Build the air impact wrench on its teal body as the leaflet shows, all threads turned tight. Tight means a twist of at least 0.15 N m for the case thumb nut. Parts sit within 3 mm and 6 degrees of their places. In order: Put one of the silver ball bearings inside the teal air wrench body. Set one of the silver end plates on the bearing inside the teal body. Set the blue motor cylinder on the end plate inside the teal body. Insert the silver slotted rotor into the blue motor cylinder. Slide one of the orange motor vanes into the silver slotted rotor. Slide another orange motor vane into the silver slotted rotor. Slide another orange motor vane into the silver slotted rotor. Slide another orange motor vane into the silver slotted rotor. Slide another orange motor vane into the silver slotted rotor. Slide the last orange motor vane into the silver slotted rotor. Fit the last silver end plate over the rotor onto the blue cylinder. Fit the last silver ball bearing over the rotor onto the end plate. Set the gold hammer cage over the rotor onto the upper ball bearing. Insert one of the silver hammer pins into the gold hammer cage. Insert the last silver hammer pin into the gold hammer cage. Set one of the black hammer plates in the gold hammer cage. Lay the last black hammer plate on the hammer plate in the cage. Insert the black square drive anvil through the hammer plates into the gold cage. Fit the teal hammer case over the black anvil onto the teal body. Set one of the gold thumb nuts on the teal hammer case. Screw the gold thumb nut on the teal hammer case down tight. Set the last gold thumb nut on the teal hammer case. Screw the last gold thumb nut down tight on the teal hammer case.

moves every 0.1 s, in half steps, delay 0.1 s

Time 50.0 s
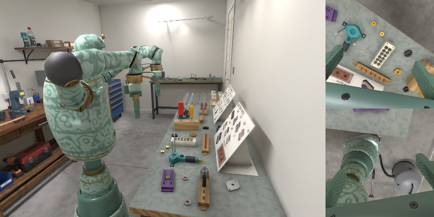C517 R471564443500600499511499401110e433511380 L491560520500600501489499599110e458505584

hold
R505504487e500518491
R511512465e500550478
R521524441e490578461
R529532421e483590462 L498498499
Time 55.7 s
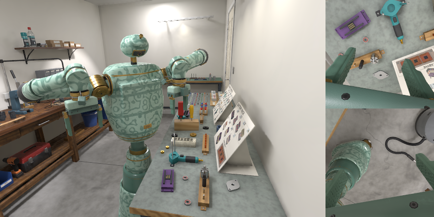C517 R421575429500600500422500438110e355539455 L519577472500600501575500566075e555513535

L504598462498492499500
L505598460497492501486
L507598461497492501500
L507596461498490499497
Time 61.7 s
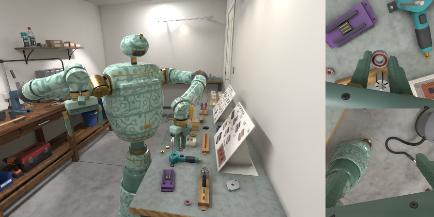C517 R421575429500600500422500438110e355539455 L519619465500600499576501565027e552543524

L473446587502530501500
L476464587502528501500
L477486580502524501500
L480502570502522501500
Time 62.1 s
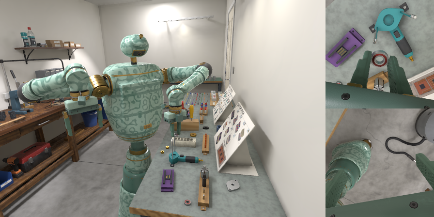C517 R421575429500600500422500438110e355539455 L514609483500600499588500548027e560532533

L483512554502518501500
L490510533502510501500
hold
hold
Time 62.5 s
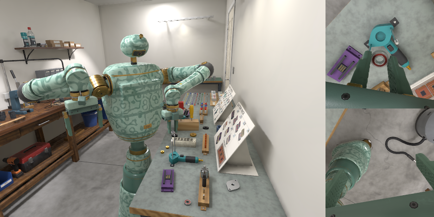C517 R421575429500600500422500438110e355539455 L511611493500600500592501539027e564532537

hold
hold
L502518496
L505538496501500498500
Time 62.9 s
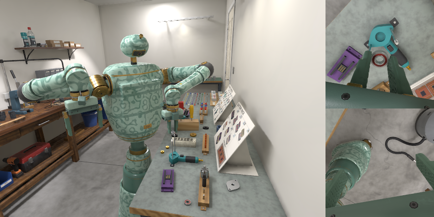C517 R421575429500600500422500438110e355539455 L511611493500600500592500539027e564532537

L504554497
L501560498
L500564500
L499560502
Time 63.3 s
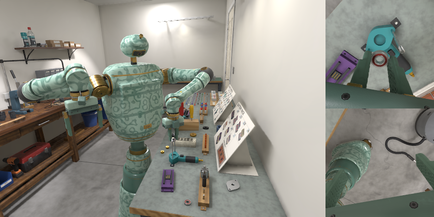C517 R421575429500600500422500438110e355539455 L512623492500600501592499539027e563539534

L499556502
L499544502
L499526502
L500508500
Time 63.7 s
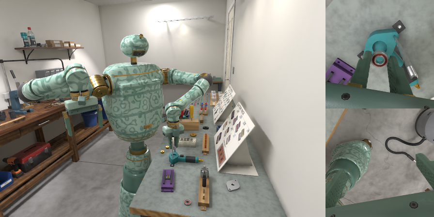C517 R421575429500600500422500438110e355539455 L512635492501600501592499539027e562548533

hold
hold
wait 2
L500518500
L500536500
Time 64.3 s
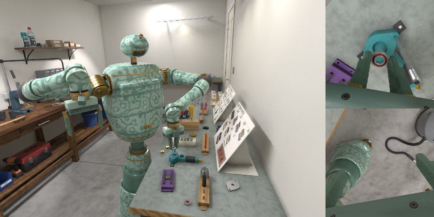C517 R421575429500600500422500438110e355539455 L512635492501600500592499539027e562549533

L500540500
L499534502499500502500
L501528503
L501518503
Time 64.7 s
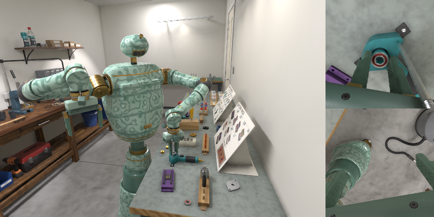C517 R421575429500600500422500438110e355539455 L512644492500600501592500539027e561554533

L500510500
hold
hold
L500498500500500500511
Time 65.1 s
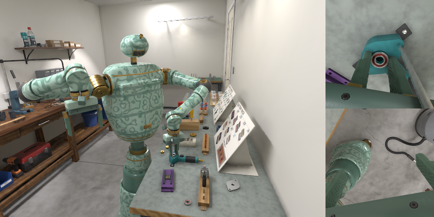C517 R421575429500600500422500438110e355539455 L512646492500600500592500539027e561556533

hold
hold
hold
L499496502
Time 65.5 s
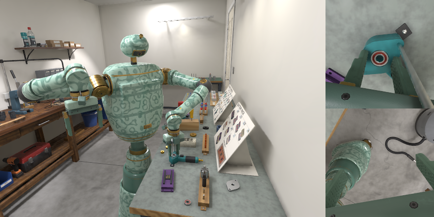C517 R421575429500600500422500438110e355539455 L512645492500600500592500539038e561556533

L499474502
L502446501
L502418501
L501400503
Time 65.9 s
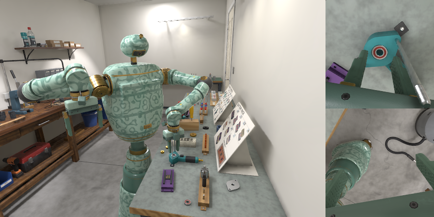C517 R421575429500600500422500438110e355539455 L512638492500600500592500539038e562552533

L501392503
L504394509501500498503
L523418534501498498500
L541446561500496500504e543462569
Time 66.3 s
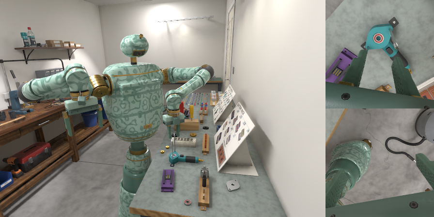C517 R421575429500600500422500438110e355539455 L513615493501600500592500539041e564536536

L557474583502494501500e554486588
L564494591502494501504
L567506593500494500500
L567512588501494498504
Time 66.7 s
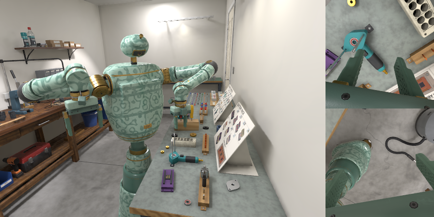C517 R421575429500600500422500438110e355539455 L525611510500600499590501543049e574531554

L571516586503494499500
L574518585502494501504
L576518584500494500500
L578518580501494498505
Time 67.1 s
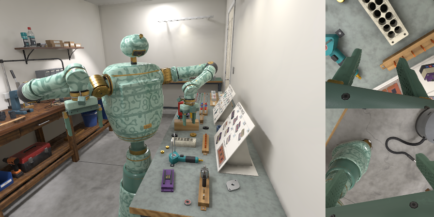C517 R421575429500600500422500438110e355539455 L540614528499600499589501546057e582535580

L580518577501492498500
L583520574501492498504
L586520573501494498500
L587520571503494499503
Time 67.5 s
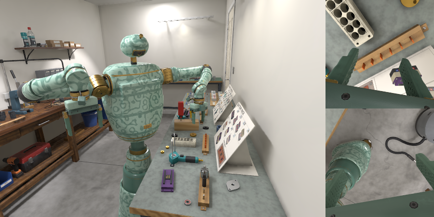C517 R421575429500600500422500438110e355539455 L558618544499600499586501551066e579541608

L591520569503494499500
L592518565501494498504
L596518563502494496500
L599518562501492498500
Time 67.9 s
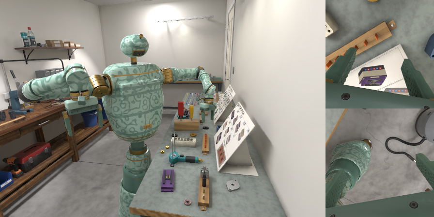C517 R421575429500600500422500438110e355539455 L577621558499600499584501554073e571547626

L596520558501492498500
L598520554501494498500
L602518552501494498500
L602518547501494498503
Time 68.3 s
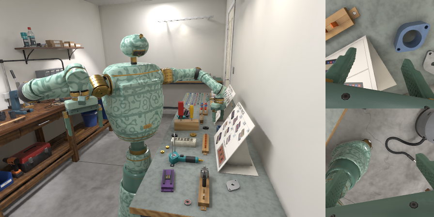C517 R421575429500600500422500438110e355539455 L597625570499600499581501558073e568548632

L602518546501494498500
L603518541501494498500
L604518538501494498500
L601524536501494498500
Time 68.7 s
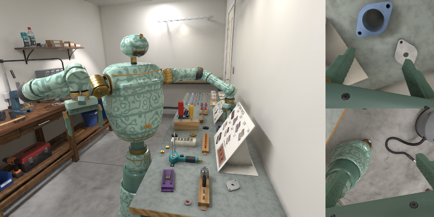C517 R421575429500600500422500438110e355539455 L619629579499600499578502562076e571548627

L584546529501494498500
L560570519
L531576509
L512568504
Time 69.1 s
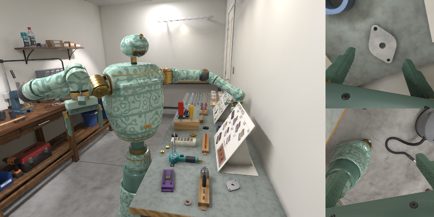C517 R421575429500600500422500438110e355539455 L635640584499600499576502565076e577550614

L502538501
hold
L498502499
hold
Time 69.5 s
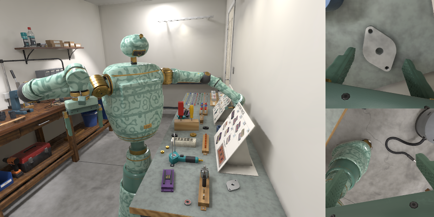C517 R421575429500600500422500438110e355539455 L635647584500600499576501564076e579554608

L500502500
L497514501500498500500
L494526504
L495530504
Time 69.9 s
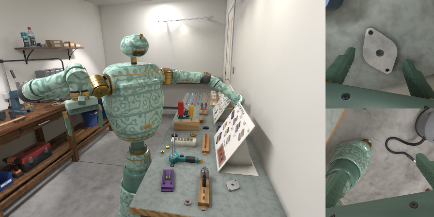C517 R421575429500600500422500438110e355539455 L635649584500600499576501565076e579555608

L498528504
L499518502
hold
L500504500500498500460
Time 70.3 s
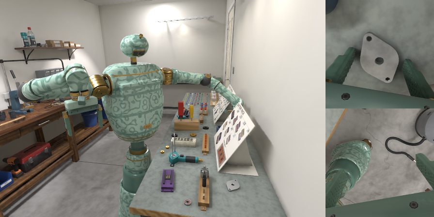C517 R420575429500600500422500438110e355539455 L635653585500600500576500565076e579558606

L500504500500498500460
L498504499499500502460
L499504502499500502490
L499496502500500500490
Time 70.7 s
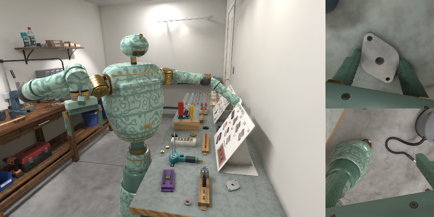C517 R420575429500600500422500438110e355539455 L635654584500600500575500566057e579558606

L499484502500500500490
L500472500
L498468499
L500474500
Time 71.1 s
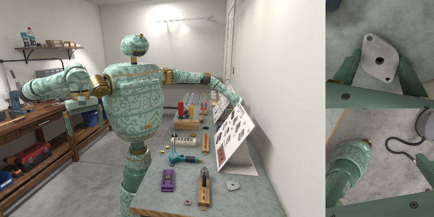C517 R421575429500600500422500438110e355539455 L635650585500600500575500566058e579556608

hold
hold
hold
hold
L500472500
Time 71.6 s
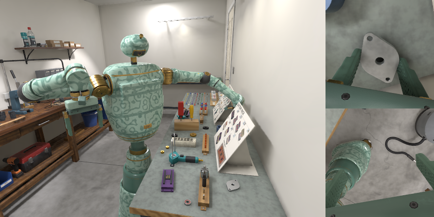C517 R421575429500600500422500438110e355539455 L635648585500600500575500566058e578554609

L496444498500502500500
L482422495500506500500
L464418491500510500500
L436434481500520500500
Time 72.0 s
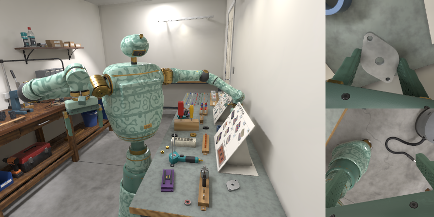C517 R421575429500600500422500438110e355539455 L633638584500600500576500564058e577550616

L412460471499526502500
L402472463499530502500
L397474459499532502500
L397476459499532502500
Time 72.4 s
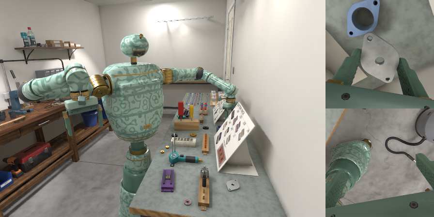C517 R421575429500600500422500438110e355539455 L617628579501600500586500550058e570548628

L398478457499530502500
L400480454501530503500
L400482449501532503500
L400486445501532503500
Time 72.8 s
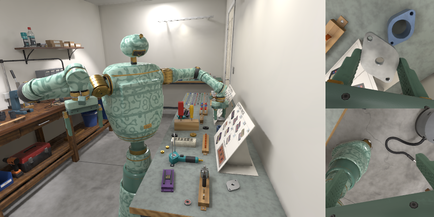C517 R421575429500600500422500438110e355539455 L596623570501600500595499530058e567547633

L403486444499532502500
L404486442499532502500
L406486438499532502500e535494448
L408488438501530503500e542488431
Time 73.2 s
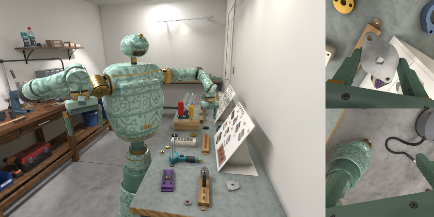C517 R421575429500600500422500438110e355539455 L576620558501600500600499507058e570547628

L410486434499530502500e541486415
L416486432499530502500e539486406
L416486430499532502500e536480390
L416486428499532502500e528482375
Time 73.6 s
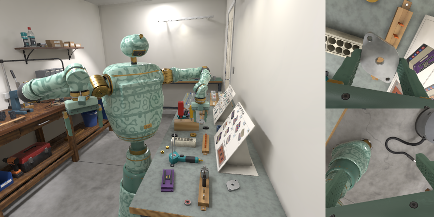C517 R421575429500600500422500438110e355539455 L557617544501600500599499485058e578544611

L419484425499530502500e518482372
L421484422501530503500
L426486422499530502500
L427486418499532502500
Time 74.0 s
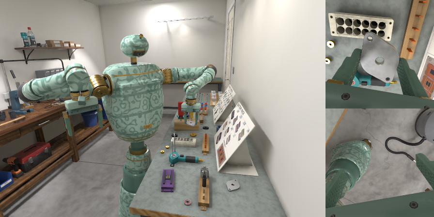C517 R421575429500600500422500438110e355539455 L540614528500600500593500462058e582540583

L428486416499532502500
L432488414499530502500
L436492414499530502500
L444496420497528501500
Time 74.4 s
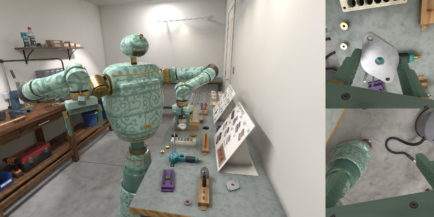C517 R421575429500600500422500438110e355539455 L525611510500600500582500442058e577538557

L453500429497524501500
L462512442499518502500
L470520453499514502500
L484516474
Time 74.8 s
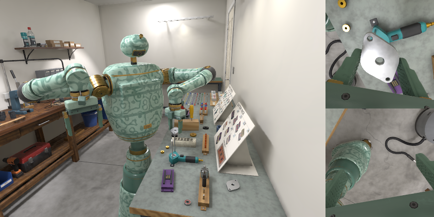C517 R421575429500600500422500438110e355539455 L514612495500600500570500429058e568539540

hold
L500500500498500499500
hold
hold
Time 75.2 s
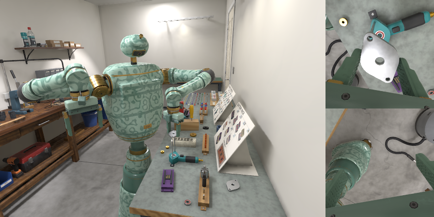C517 R421575429500600500422500438110e355539455 L512614492500600500568500426058e566541537

hold
hold
L501504503
L500512504
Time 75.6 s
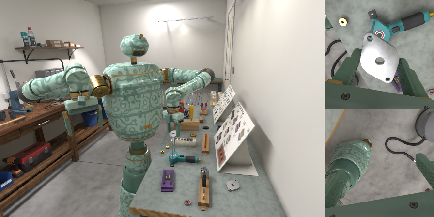C517 R421575429500600500422500438110e355539455 L512614492500600499568499426058e566541537

L500514504
L499512502
hold
L501506503
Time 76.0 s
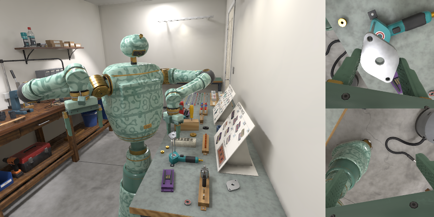C517 R421575429500600500422500438110e355539455 L512616492500600499567499426058e566543537

hold
hold
L501524503
L501552503
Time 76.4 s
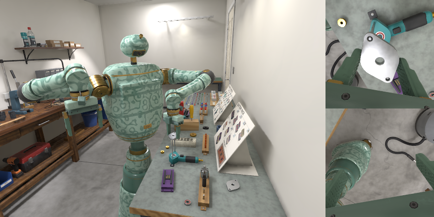C517 R421575429500600500422500438110e355539455 L512617492500600499567499426058e566543537

L501570503
L501576503
L501578503
L501578503500500500500
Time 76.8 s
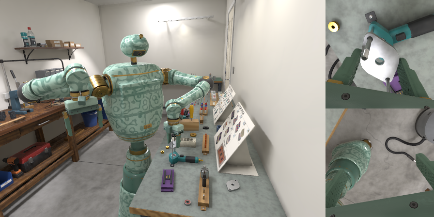C517 R421575429500600500422500438110e355539455 L512632492500600499568500426058e565553537

L499568502
L499552502
L499530502
hold
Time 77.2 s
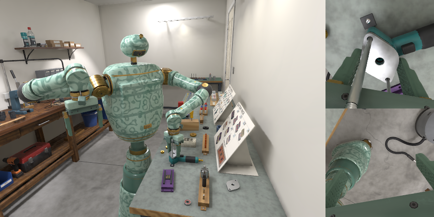C517 R421575429500600500422500438110e355539455 L512646492500600499568499426058e563563537

hold
hold
L499502502502500501511
hold
hold
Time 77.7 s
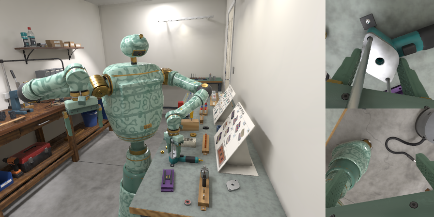C517 R421575429500600500422500438110e355539455 L512646492500600500568499426069e562564537

hold
L502494501
L502472501
L502448501
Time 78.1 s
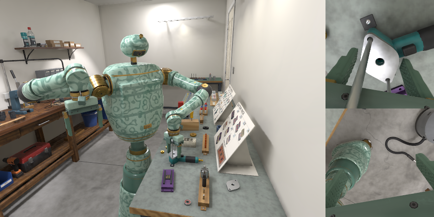C517 R421575429500600500422500438110e355539455 L512645492500600500568500426069e562564537

L502422505
L503406511500498500500
L510400525
L517408542500496500500
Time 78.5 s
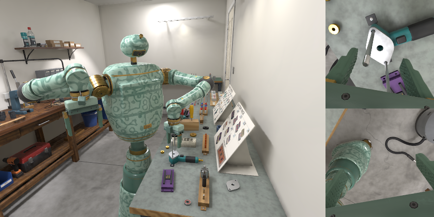C517 R421575429500600500422500438110e355539455 L513628494500600499568499427069e565553538

L531444567502494501500e541460561
L540478588502494501503e543490578
L548502596501494498500e544502590
L551510598501494498500
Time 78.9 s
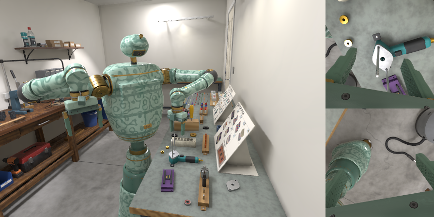C517 R421575429500600500422500438110e355539455 L520618509500600499571499429072e574544549

L553512594502494501500
L558514593502494501500
L562514590501494498500
L565514589501494498500
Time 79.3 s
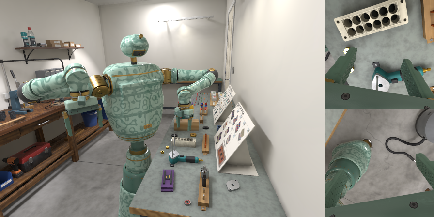C517 R421575429500600500422500438110e355539455 L532621528500600499574500433072e582546573

L567514584503494499500
L571514581503494499503
L574512578501494498500
L580512577
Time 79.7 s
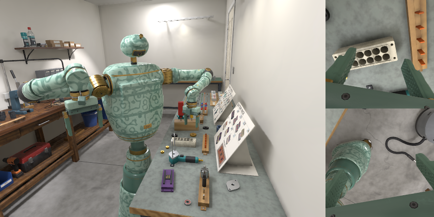C517 R421575429500600500422500438110e355539455 L546623546499600500577500436075e581548603

L581512570501496498500
L584514568501494498500
L588514565501494498500
L590512562501494498500
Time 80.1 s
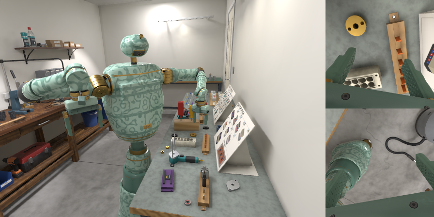C517 R421575429500600500422500438110e355539455 L564626561499600499579500439075e571548627

L592512558501494498500
L595512555501494498500
L595514551501494498500e484504514
L597514547501494498500e495504504
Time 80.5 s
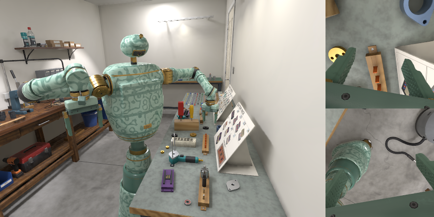C517 R421575429500600500422500438110e355539455 L584629573499600500581500442075e564548637

L597516543501494498500e506502492
L589522537501494498500e514502480
L562536523501496498500
L532546512501496498500
